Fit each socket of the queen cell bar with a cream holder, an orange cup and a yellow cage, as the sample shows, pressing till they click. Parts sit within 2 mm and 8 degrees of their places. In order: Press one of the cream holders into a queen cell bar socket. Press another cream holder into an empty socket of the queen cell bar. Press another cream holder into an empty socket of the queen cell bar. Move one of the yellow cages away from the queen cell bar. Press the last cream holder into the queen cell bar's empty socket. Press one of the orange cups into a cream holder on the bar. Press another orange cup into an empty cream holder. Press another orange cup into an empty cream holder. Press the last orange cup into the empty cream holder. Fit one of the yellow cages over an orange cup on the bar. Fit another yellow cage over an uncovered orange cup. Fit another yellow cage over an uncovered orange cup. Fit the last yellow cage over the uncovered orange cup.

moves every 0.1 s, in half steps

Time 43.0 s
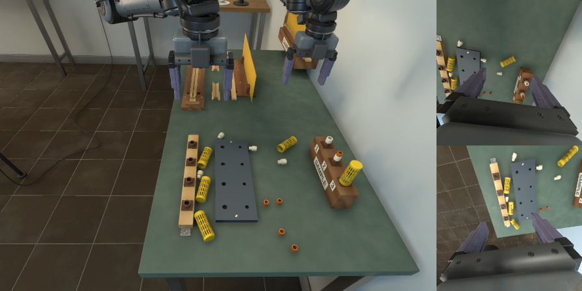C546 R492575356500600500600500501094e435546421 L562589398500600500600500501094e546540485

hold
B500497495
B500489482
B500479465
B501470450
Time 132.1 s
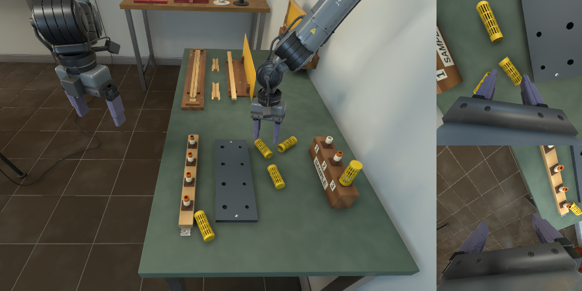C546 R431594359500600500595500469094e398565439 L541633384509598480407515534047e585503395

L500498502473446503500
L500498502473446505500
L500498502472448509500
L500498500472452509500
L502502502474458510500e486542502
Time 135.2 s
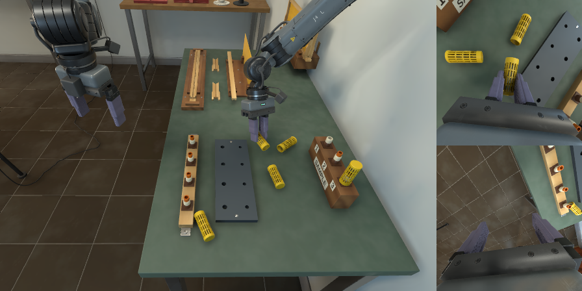C546 R431594359500600500595500469094e398565439 L535632384508591460413487453025e583512397

L431470500527484553500
L427480502533482554500
L428482504538480553500
L426482504540480549500
L427482502543482548500
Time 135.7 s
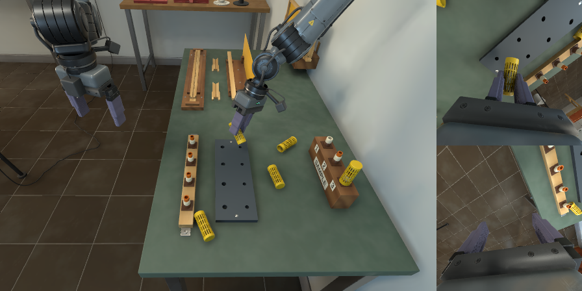C546 R431594359500600500595500469094e398565439 L517625384470594483433467434025e586500395

L425482501545484546500
L425482501549484545500
L423482501551486543500
L423482499552488539500
L427484500549492533500
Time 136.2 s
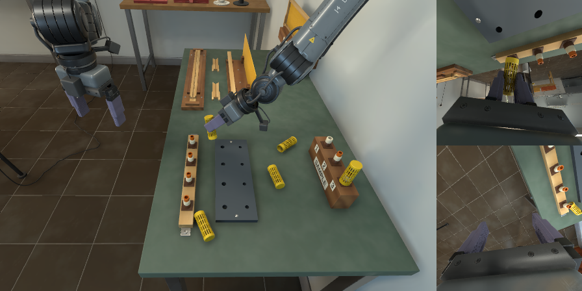C546 R431594359500600500595500469094e398565439 L494620384431570518459482411025e582508391

L433490501544494528500
L443498500533496520500e468546476
L459502501520498514500e473534479
L478502498509500506500
hold
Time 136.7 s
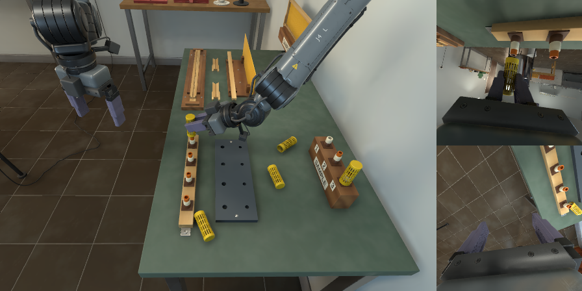C546 R431594359500600500595500469094e398565439 L480619384420551532463500407025e574519385

L500500500500500500500
hold
L502502500
L502506500
L502510500
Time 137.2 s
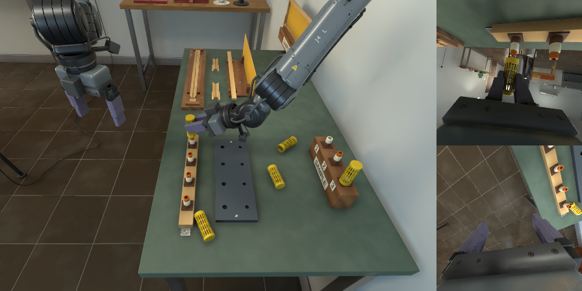C546 R431594359500600500595500469094e398565439 L481620384420551532463500407025e574519385

L502518500
L500526500
L500530500
L500530500
L500528500
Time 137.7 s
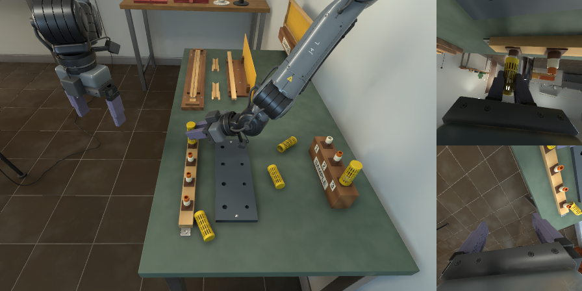C546 R431594359500600500595500469094e398565439 L481627384420551532463500407025e571524385

L500524502
L502522502
L501520504500500498500
L503516507501500496500
L505520509499500494500
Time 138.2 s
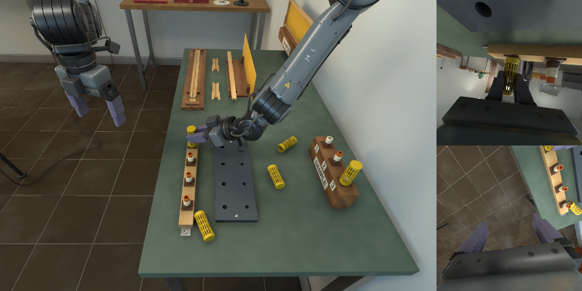C546 R431594359500600500595500469094e398565439 L481630384420550532463500407025e569527385

L505522509
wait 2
L503522509
hold
L502524511
L502526511
L502528513500500490500
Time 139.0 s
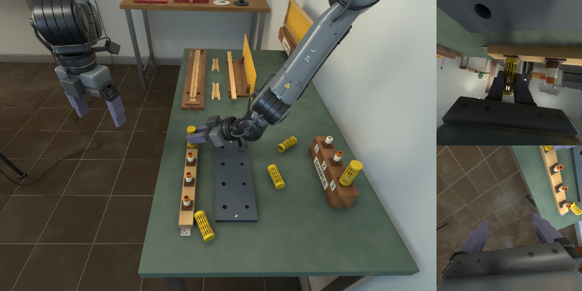C546 R431594359500600500595500469094e398565439 L481631384420550532463500407025e569527385

hold
L504528513
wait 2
L503516507499500494500
L502504502500500498515
L502502502
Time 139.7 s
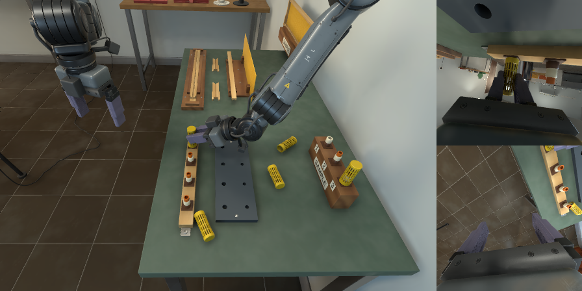C546 R431594359500600500595500469094e398565439 L481631384419550532463500407025e569527385

L502502502500500498500
hold
L500496498
L503478496498500500500
L509460495494502499500
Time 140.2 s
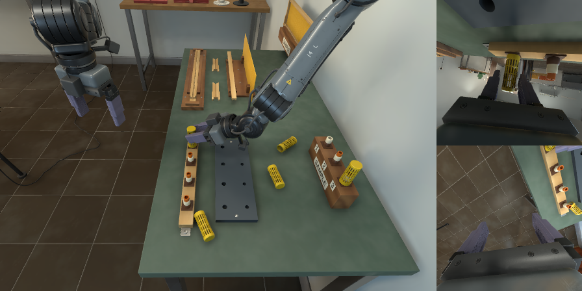C546 R431594359500600500595500469094e398565439 L482628384420551531463499407040e570525385

L529452487487510494500
L551458474480518486503
L571480463473526481500
L586502460468532476500
L597516454466538474500
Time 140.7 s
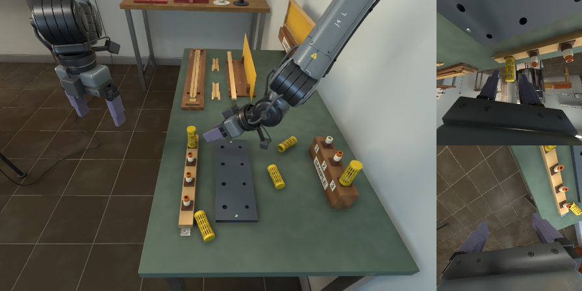C546 R431594359500600500595500469094e398565439 L500622376438571533442486420043e577511384

L604522449466542472500
L606522447469544470500
L608522450471546471500
L608524448474548471500
L606526449479548470500e486498477
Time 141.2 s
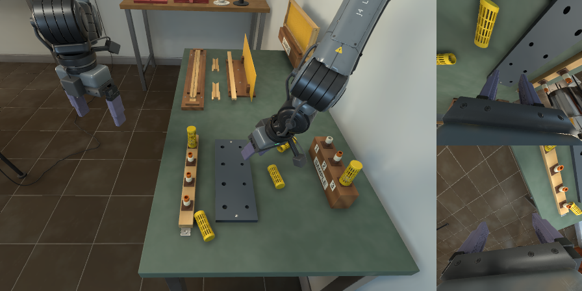C546 R431594359500600500595500469094e398565439 L530628361474592529410488457043e577507381

L595528453484542473500e482502475
L580530459489534480500
L560528472492524486500
L538524482495512491500
L518514491499504496500
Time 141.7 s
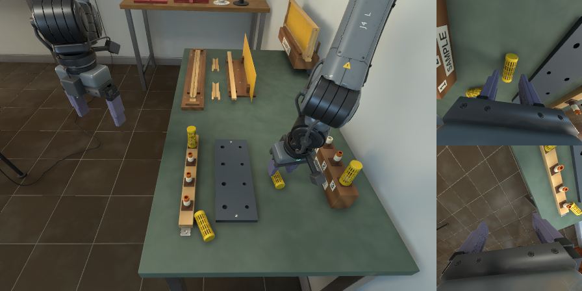C546 R431594359500600500595500469094e398565439 L547634353494597525402499480043e573509377

L505504497
hold
hold
L498510500
L498518500500500498500
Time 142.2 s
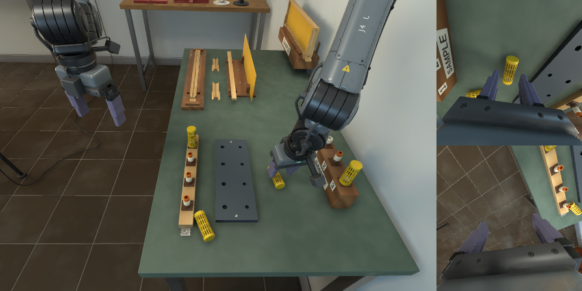C546 R431594359500600500595500469094e398565439 L547636353495597525402500480043e572510376

L498526500
L498532500
L500532500
L498526500500500500460
L500518500500500500460
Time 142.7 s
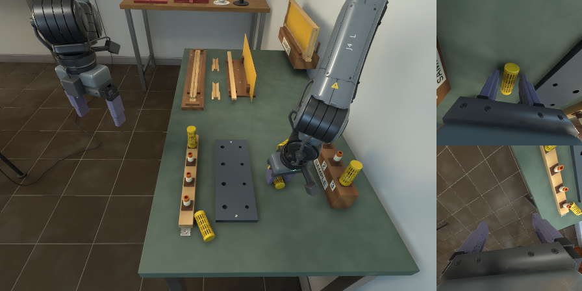C546 R431594359500600500595500469094e398565439 L547643353495597526402500480043e568515374

L500510500500500500460
L500504500
hold
L500500500500500500468
hold
hold
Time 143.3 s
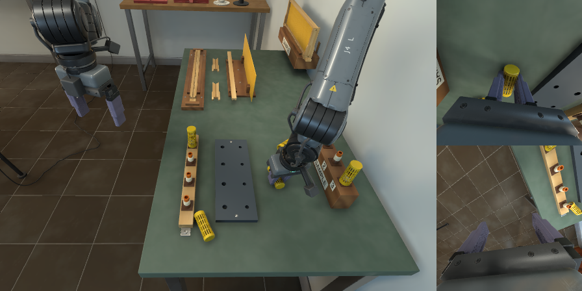C546 R431594359500600500595500469094e398565439 L547644353495597526402501480025e567516374

hold
L498478500498500502500
L492454499495504505500
L477440494487512514500
L456438495479520527500
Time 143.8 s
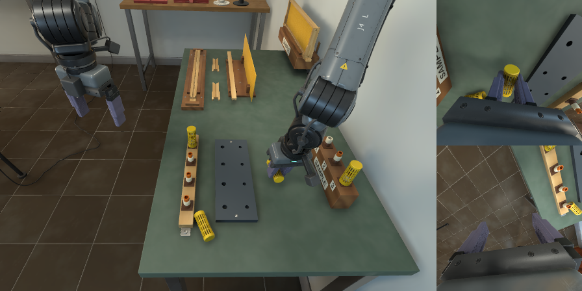C546 R431594359500600500595500469094e398565439 L543634352489598519401491487025e573510378

L440450496470526533500
L432466492463528536500
L428478492457530537500
L428482492453530537500
L428484494452528532500
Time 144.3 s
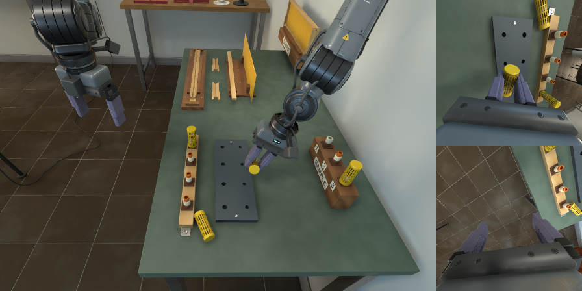C546 R431594359500600500595500469094e398565439 L526626350462592493409464519025e582501388

L428484492450526530500
L426484491447526525500
L426484491445524523500
L426484491441520522500
L428484494440518520500
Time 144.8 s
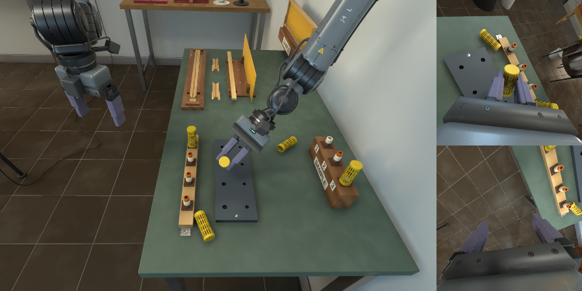C546 R431594359500600500595500469094e398565439 L504621347435565461429466562025e582507390

L426486493440516516500e469568491
L424486493441512514500e459578489
L428488494443508511500
L436494495452504508500
L448500495464502506500
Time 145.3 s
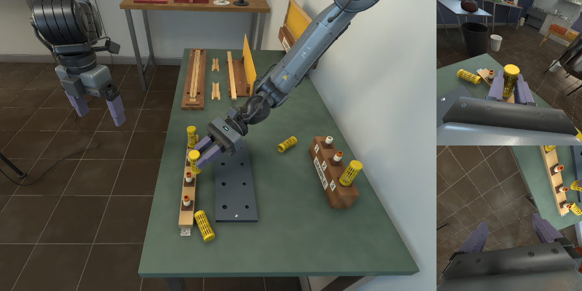C546 R431594359500600500595500469094e398565439 L484618346425532442438496578025e571527388

L460502495477500504500
L480502497489500502500
L494502499
hold
hold
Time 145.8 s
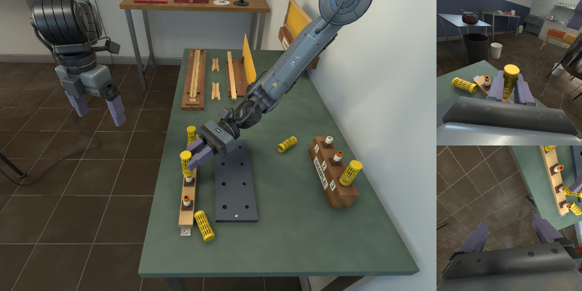C546 R431594359500600500595500469094e398565439 L481618345425527440438501578025e567533389

L500506502502500500500
L500514502504500501500
L498522502
L500528502
L500530502
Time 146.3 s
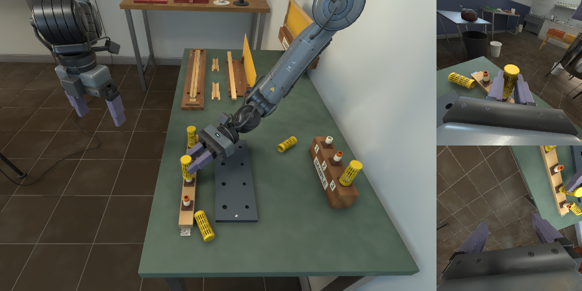C546 R431594359500600500595500469094e398565439 L480624345424527440438499578025e565536390

L500528500
L500526498
L500526500
L501526506502500498500
L501526508503500496500
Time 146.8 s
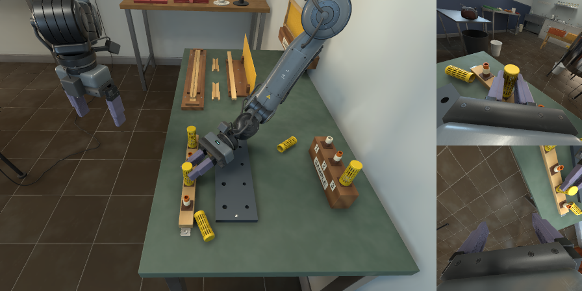C546 R431594359500600500595500469094e398565439 L481630345425527440438499578025e561541391

L504528515505500495500
L505534519507500493500
L505536519
hold
hold
L500518510507502493500
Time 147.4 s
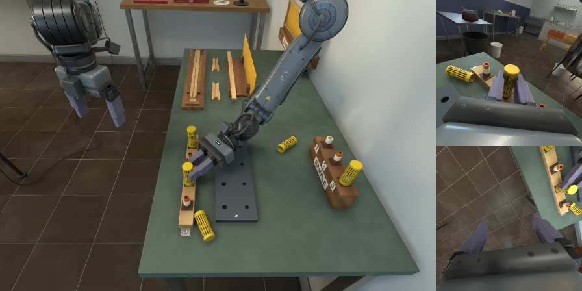C546 R431594359500600500595500469094e398565439 L481630345425525439437500578025e560543392

L499506504505502497515
L500502502
hold
hold
hold
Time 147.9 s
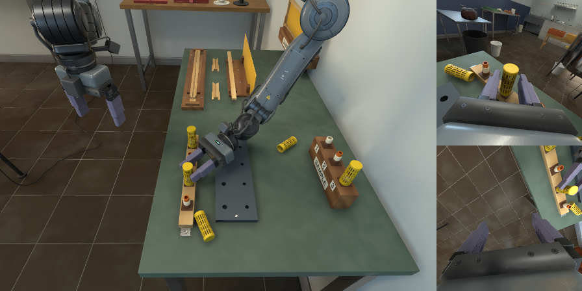C546 R431594359500600500595500469094e398565439 L481630346425527440438499578040e560542392

hold
L500496498
L502482500500500502500
L508466503498498502500
L530454515501498494500
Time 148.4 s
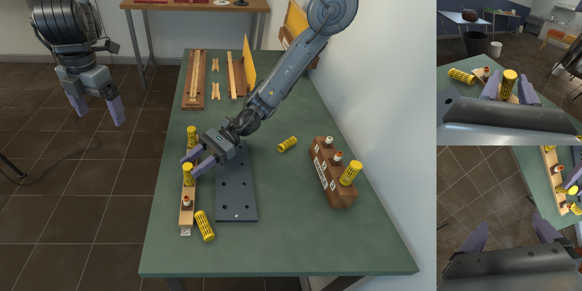C546 R431594359500600500595500469094e398565439 L482625346425527440437500578040e563539391

L554454528508500487503
L582474542515502482500
L598496553518502479500e554420505
L606510559520500475500
L608514557520500475500
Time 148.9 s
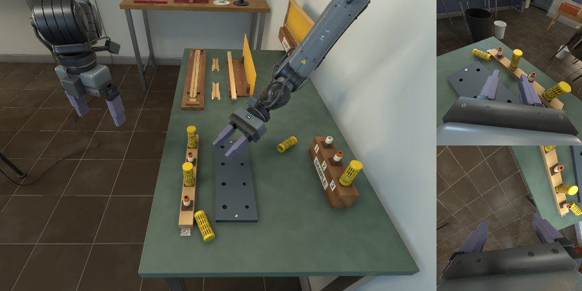C546 R431594359500600500595500469094e398565439 L507621360433551446437500578043e579518393

L610518559520502475500
L610520559520502475500
L610518559520500475500
L612518560519500475500
L610520559519500475500
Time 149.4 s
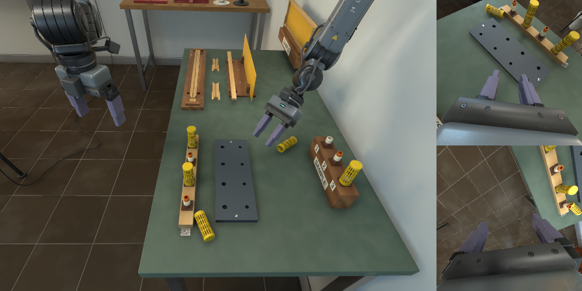C546 R431594359500600500595500469094e398565439 L538626377448574458438500578043e587501398

L608520557518500477500
L599524551518502481500
L587526547515502484500
L563524535508500489500
L541520523505500493500
